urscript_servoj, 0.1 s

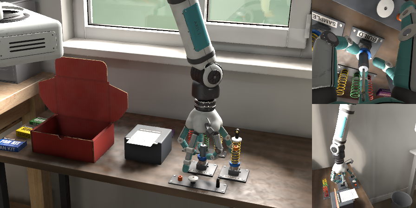R joints 9 73 85 0 22 -102, 590 -88 47, 0 0 -100, -4 100 0, 37, tips 0 -26 133, 94 -30 143, 16 21 133, -16 22 133, -93 -31 143. Torso joints 888. Base. Camera -226 -966 661, 55 75 -36, 81 -59 1
servoj([0.1648, 1.2768, 1.4832, -0.0031, 0.3818, -1.7746])
rq_move(196)
set_thumb([0.000, -0.026, 0.133])
set_index([0.094, -0.030, 0.143])
set_middle([0.016, 0.021, 0.133])
set_ring([-0.016, 0.022, 0.133])
set_little([-0.093, -0.031, 0.143])
set_torso([0.888])
set_base([0.000, 0.000, 0.0000])

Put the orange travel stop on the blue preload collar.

servoj([0.1655, 1.1759, 1.5607, -0.0027, 0.4054, -1.7756])
rq_move(195)
set_thumb([0.000, -0.027, 0.133])
set_index([0.106, -0.034, 0.135])
set_ring([-0.016, 0.021, 0.132])
set_little([-0.107, -0.035, 0.134])
set_base([0.000, 0.000, 0.0001])
